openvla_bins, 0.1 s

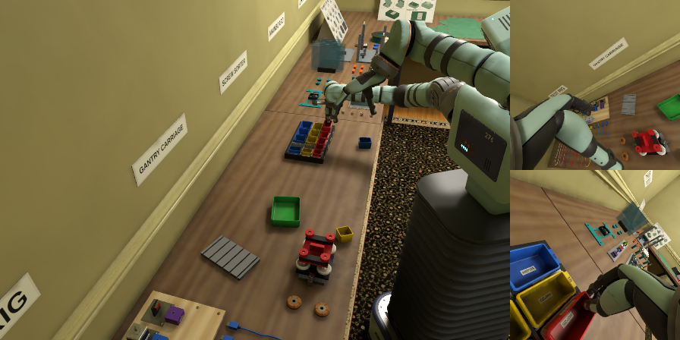R 344 -231 1851, 5 86 52, 17 -52 84, 0, tips 12 32 105, 20 45 105, 4 42 105. L 241 -136 962, 5 81 59, 98 -15 13, 81, tips 13 10 103, 18 -89 104, 3 -90 105. Base. Camera 985, -4 -80 -59

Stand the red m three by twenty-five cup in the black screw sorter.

128 129 129 128 128 128 0 128 128 128 128 128 128 128 128 128 128 128 128 128 128 128 255 128 128 128 128 128 128 128 128 128 128 128 128
